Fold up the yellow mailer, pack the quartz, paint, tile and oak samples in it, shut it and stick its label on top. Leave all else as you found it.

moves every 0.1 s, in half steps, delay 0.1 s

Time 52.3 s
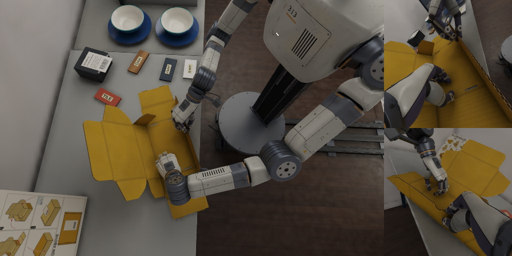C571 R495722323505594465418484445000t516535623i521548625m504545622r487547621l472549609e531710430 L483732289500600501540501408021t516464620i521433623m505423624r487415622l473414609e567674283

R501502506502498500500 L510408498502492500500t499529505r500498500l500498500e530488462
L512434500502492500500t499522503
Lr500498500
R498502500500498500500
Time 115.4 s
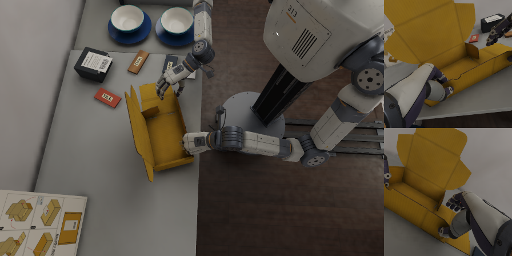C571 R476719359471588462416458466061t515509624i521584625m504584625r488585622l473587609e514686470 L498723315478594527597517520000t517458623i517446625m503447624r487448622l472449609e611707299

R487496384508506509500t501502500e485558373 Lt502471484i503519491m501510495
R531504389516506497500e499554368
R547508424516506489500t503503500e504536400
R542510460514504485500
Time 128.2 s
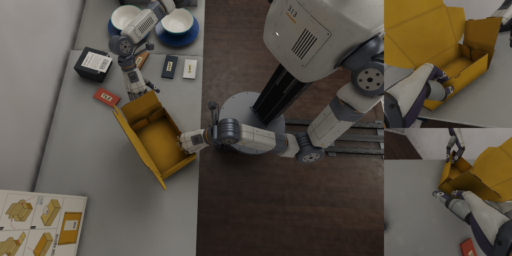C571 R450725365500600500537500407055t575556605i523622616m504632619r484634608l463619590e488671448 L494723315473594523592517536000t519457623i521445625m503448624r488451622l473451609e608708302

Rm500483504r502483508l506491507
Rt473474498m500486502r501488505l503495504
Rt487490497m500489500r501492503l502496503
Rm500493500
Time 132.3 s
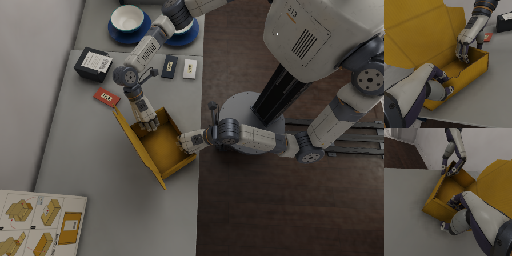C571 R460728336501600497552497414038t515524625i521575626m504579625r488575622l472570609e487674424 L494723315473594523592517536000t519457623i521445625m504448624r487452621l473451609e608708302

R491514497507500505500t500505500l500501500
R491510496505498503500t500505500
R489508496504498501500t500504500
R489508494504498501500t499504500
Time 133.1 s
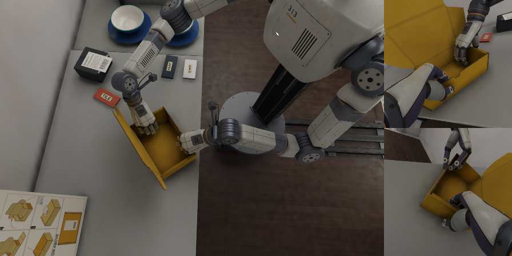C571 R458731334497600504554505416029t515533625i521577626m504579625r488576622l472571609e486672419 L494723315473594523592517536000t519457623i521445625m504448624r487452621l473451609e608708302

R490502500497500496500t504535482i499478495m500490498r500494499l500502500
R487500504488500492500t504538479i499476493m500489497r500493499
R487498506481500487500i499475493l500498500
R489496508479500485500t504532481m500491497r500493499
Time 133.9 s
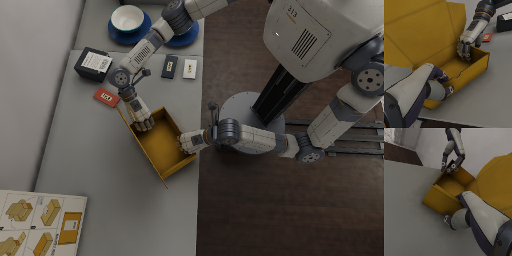C571 R455731336507599489556487418004t515545621i521563624m504565623r488566621l473572609e487674419 L494723314473593523592517536000t519457623i522445625m504448624r487451622l473451609e608708302

R492498503r500499500l500496500
Rr500501500 Li497521490m501508496r500501500
hold
hold
R497502494507508495500t502521489i499489496m500501500r500499500l499498500
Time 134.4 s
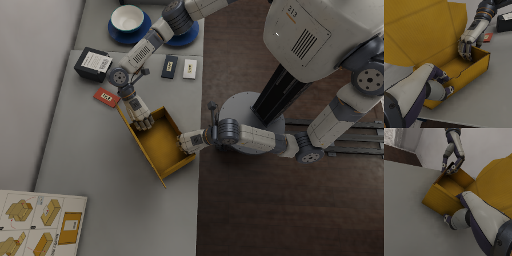C571 R455731336508599487556485419004t516545621i522564624m504565623r488566621l473572609e487674419 L494723314473593523592517536000t519457623i522445626m504448624r487451622l473451609e608708302

R500506490519508494500t501516492i499492497m500503500 Lr501500500
R500510490519508494500t500512495i499494498m500503501l499498500
R501514492511506494500t499509496i499495498r500501500
R501518496505504495500t499507497i500496499m500502501l500499500 Lr500502499
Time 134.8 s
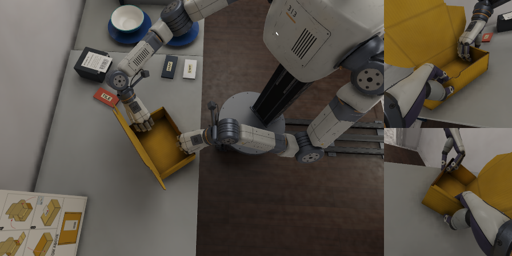C571 R455732336509600497554493416006t516545621i521564624m504568623r487566621l472570609e487673416 L494723315473594523592517536000t519457623i522444626m504448624r487451622l473451609e608708302

R501524496i500495499m500500501r500498500
R501528496t500507498i500496499r500499500l501499500
R502526498t500507498m500499500r500499500
Ri500499500m500501501r500499500
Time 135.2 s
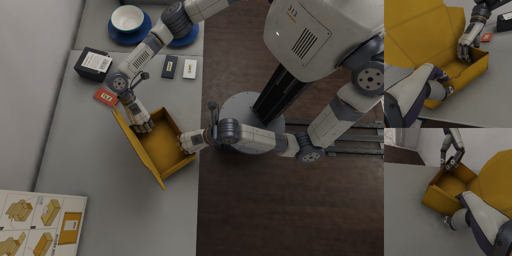C571 R455733336510599498553493415008t515543622i521563624m504568623r487565621l473569609e487673413 L494723315473594523592517536000t520457623i522444626m504448624r487451622l473451609e608708302

R500524500
Rt502511496i500498500
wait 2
R500514498t501505498i500499500m500501501
R499504496504500499500t499500500i500500499m500499500
R499498494502500500500t500498500i500502500m500502500r500502500l500502500
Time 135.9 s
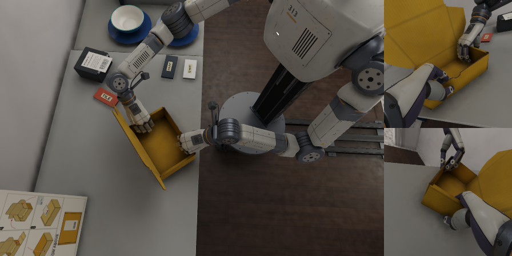C571 R455733336510599498553493416008t515542623i521563624m505568623r487565621l473569609e487673413 L494723315473594523592517536000t520457623i522444626m504448624r487451622l473451609e608708302

R499494494500500500500t500496500i500504500m500505500r500505500l500505500
R499492496497500505500t500482501i500512501m500512501r500511500l500510500
R501492496494500509500t500478501m500509502l500507500
R500490498494500509500t500483501i500506501m500503502
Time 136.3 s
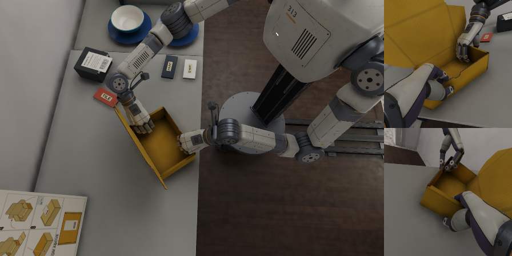C571 R455732335509600498553493416021t515535623i521568624m505573623r487570621l473575609e487673414 L494723315473594523592517536000t520457623i522445626m504448624r487451622l473451609e608708302

R500478498495500507500t500494500m499496501r500501500l499499500
R504436497e483476531
R508396501m500498500
R508386513500506498500
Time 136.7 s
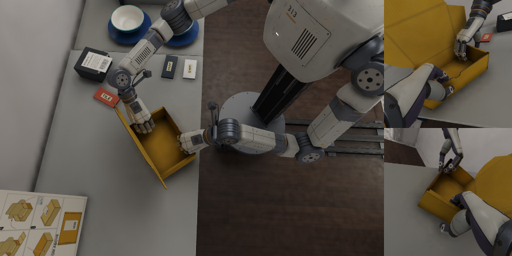C571 R456726334504600494554493416040t515519624i521574625m504574625r487575621l472577609e486672419 L494723315473593523592517536000t520457623i522445626m504448624r487451622l473451609e608708302

R505408526503514493500
R492438544505536485500
R477460555510560476500
R468478559511574470500
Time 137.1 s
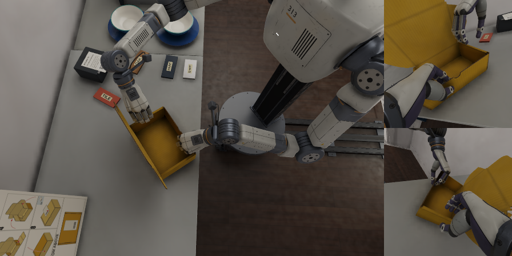C571 R457707339507600495544493411040t515520624i521574625m504574625r487575621l472577609e483666429 L494723315473593523592517536000t520457623i522445626m504448624r487451622l473451609e608708302

R464486551510578468500
R460492540510578466500
R457496530508576466500e504486544
R450500517501576463500
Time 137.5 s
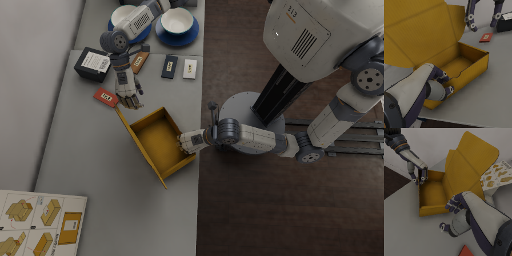C571 R451703349525597494492496400040t515520624i521574625m504574625r487575621l472577609e484665443 L494723315473594523592517536000t520457623i522445626m504448624r487451622l473451609e608708302

R446504504491574461500
R444508494479572461500
R445508490471570465500
R450508491470566469500
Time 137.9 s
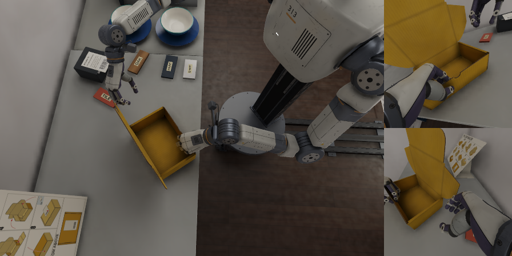C571 R441703350542586472445500417040t515520624i521574625m504574625r487575621l472577609e486665448 L494723315473594523592517536000t520457623i522445626m504448624r487451622l473451609e608708302

R456508492473558472500
R473506495483536483500
hold
hold
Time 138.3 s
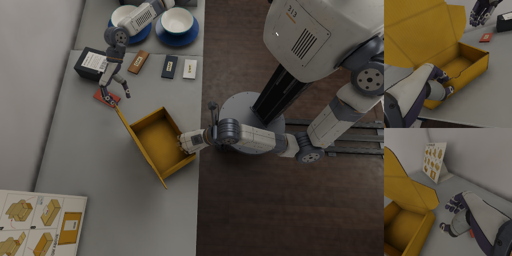C571 R433703348540571442417500444040t515520624i521574625m504574625r487575621l472577609e489670451 L494723315473594523592517536000t520457623i522445626m504448624r487451622l473451609e608708302

hold
hold
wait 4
R491502485 L500520498
R488502468 L497522496
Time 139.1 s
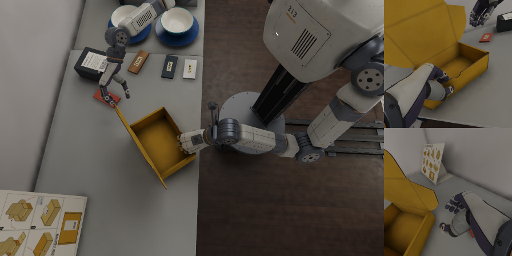C571 R433703348539571441417500444040t515520624i521574625m504574625r487575621l472577609e489670451 L494723315473594523592517536000t520457623i522445626m504448624r487451622l473451609e608708302

R498502442 L495522495
R519504434500502500500
R558504463500510500500
R592504502502518500500 Lt500471484i497519492r501502499
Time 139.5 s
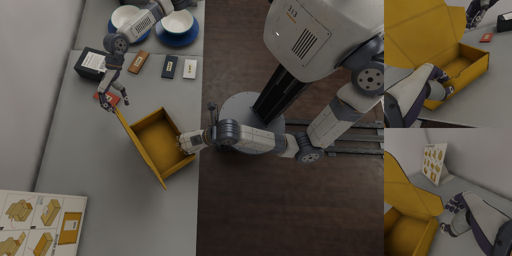C571 R434703338539571441417500444040t515520624i521574625m504574625r487575621l472577609e487671444 L493723314473593524592517536000t520457623i523445625m504449624r487452622l473451609e607708302

R612504502500524500500
R613502472500526498500
R583504422498528498500i500497500 L498522498r500503498
R543502387498530498500
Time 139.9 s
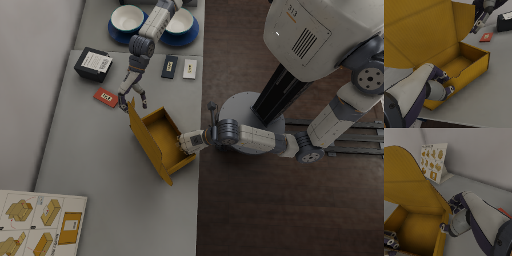C571 R452703337530571436410499457042t515520624i521578625m504575625r487575621l472577609e492673454 L494723314474594523592517535000t521457623i523445626m504449624r488452622l473451609e607708302

R504502389500526498500i501494500
R483502416500518498500i501497500
R475502452500510500500
R479504475500506500500
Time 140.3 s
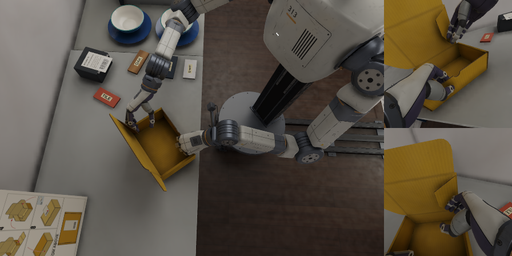C571 R456703318519571432404500473038t515520624i521572625m504574625r487575621l472577609e494683437 L493724314473593523592517536000t522456623i523444626m504448624r487452621l473451609e607708302

R486502488i500502500
hold
Rm500503501
Rm500504501
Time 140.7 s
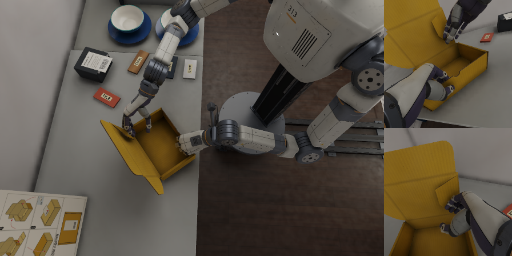C571 R454703315516571431403500476038t515520624i521573625m504572625r487575621l472577609e494684433 L493724314473593523592517536000t522456622i523444626m504448624r487452621l473451609e607708302

R500502500500498500500
R506504509500496500500m500505501
R522504543500488500500e498486555
R538504585502480500500e500470604
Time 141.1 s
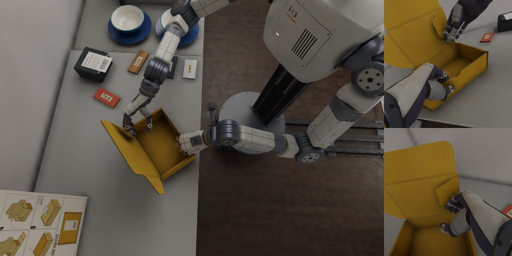C571 R455703316517570431403499475039t515520624i521574625m504575626r487575621l472577609e494684434 L493724314473593523592517536000t522456622i523444626m504448624r487452621l473451609e607708302

R519504616502474498500m500501500e497446631
R484504627502472498500m500498499e492424625
R445502624500474498500
R430500610500478500500
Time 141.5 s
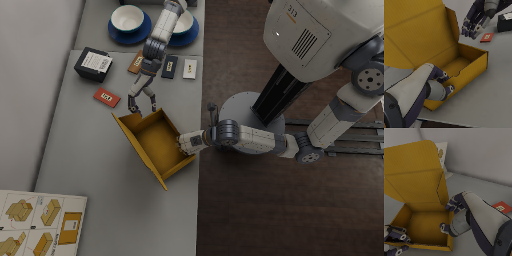C571 R458703338529571436409500459040t515520624i521574625m504576625r487575621l472577609e494675455 L493724314473593523592517536000t522456622i523444626m504448624r487452621l473451609e607708302

R442500575m500499500
R472500534500494500500
hold
hold
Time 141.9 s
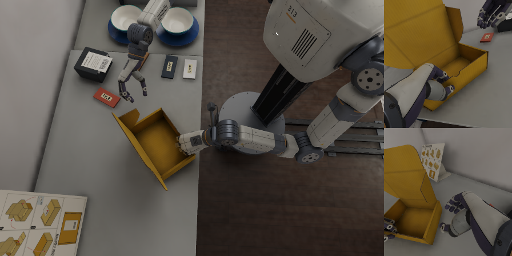C571 R449703351534571438412499452039t515520624i521574625m504574625r487575621l472577609e493665465 L493724314473593523592517536000t522456622i523444626m504448624r487452621l473451609e607708302

hold
hold
R515508514508506501500t500496500i500504500m500504500r500504500l500504500 L500518502t498476488i496518492m501507497
R532514531519512503500t500485500i500515500m500515500r500514500l501512501 L500516502t499490496i498508497m500503499r500501500
R549518548527518505500 L500512502t500501500i501499500m500499500r500499500l500499500
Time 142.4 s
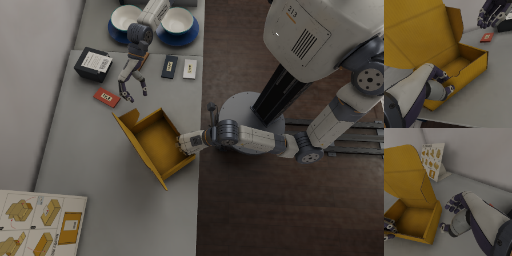C571 R450703352533572439412500453041t515519624i521575625m504575625r487576621l472578609e493664466 L493724314473593523592517536000t521456622i522444626m504448624r487452621l473451609e607708302

R554518553532520506500t500490500m500509500r500509500 L500508500t500503500i502497500m500497500r500497500l500497500
R562520560536522506500l500503499 L500500502t500505500i502496500m500496500r500495500l499495500
R564518562536524508500 L500484500t497516501i501487499m500489500r500484500l499483501
R564518564536524508500 L500452500t495518501i499486498m500485500r500479501l499483501
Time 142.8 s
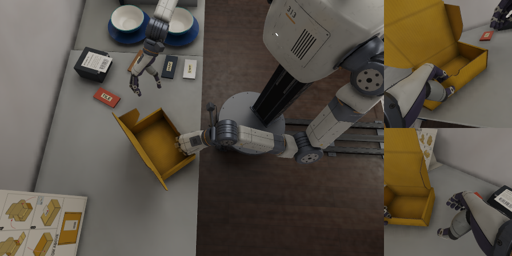C571 R460707362523584451406505465069t515505624i521589625m504589625r487589621l473588610e497661474 L493725314475594524592516535001t522459623i523440626m504445625r487449621l473448609e607708302

R564518562536524508500 L502424498t495508501i498498499m500494500r500490500l500493500
R562522560538524507500 L506414489t496510501i498495500m500490501r500489500l500490500
R564522560540524507500e499512492 L515418473499498496500l500489500
R561522556538524505500 L534434443501496494500
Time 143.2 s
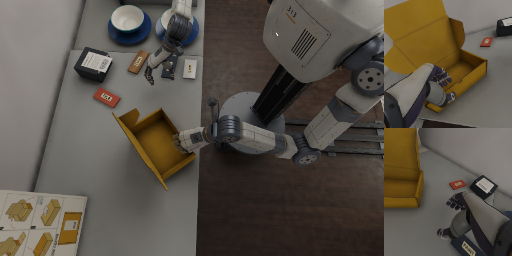C571 R472711375511595470402506483069t515505624i521589625m504589625r487589621l473591609e500660477 L494712313475594524592516536027t516474624i522431625m504433625r487432622l472433609e603706299

R556520551533520504500 L553450413500496490500
R549518544527516503500 L565468397502496487500m500499500
R541516537525514504500 L568472392502496487500
R534514532523512502500 L568478394502494487500
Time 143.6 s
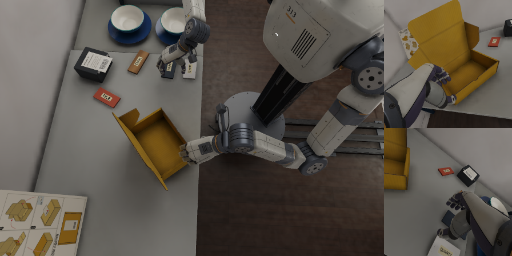C571 R483715387504599490400504499069t515505624i521589625m504589625r487589621l473591609e500664475 L503701299480595523592510538039t515480625i521426625m504426626r487426622l473423609e606702289

R532514529519512503500 L566482393500494488500r501500500
R529512527517510503500 L561484400500494490500
R527510524515508503500 L555486411500496490500
R517506515511506502500 L535490445501498494500
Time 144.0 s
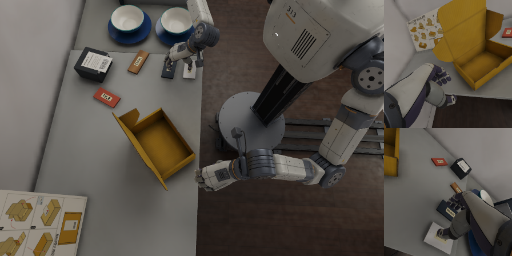C571 R489717393501600503400501508069t515505624i521589625m504589625r487589621l473591609e500669472 L516697278486596523591503542040t515480625i521426625m504426626r488425622l473423609e615696279

L514496477
hold
R498502500
hold
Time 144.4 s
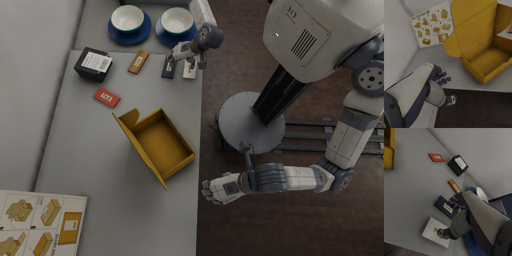C571 R491718396500600508401499510069t515505624i521589625m504589625r487589621l473591609e501671471 L521696271489597523590500543040t515480625i521426625m504426626r488425622l473423609e618694276

hold
hold
R500500500 L500500502
hold
R502498500
